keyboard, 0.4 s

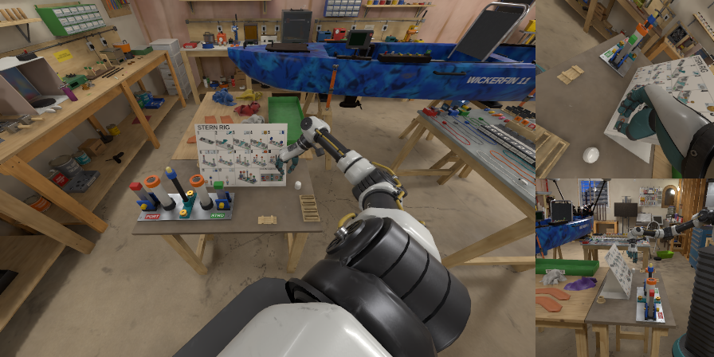R 81 562 568, -5 100 -1, -99 -5 -11, 14, tips 15 32 124, 23 61 125, 6 61 125, -10 41 66, -21 39 60. Base. Head -41 47. Camera 1546, 0 73 68, 100 0 0

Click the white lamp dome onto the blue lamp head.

> d27 f22 w5 e2 l1 z31 thumb 0 -16 0 index 0 16 0 middle 0 16 0
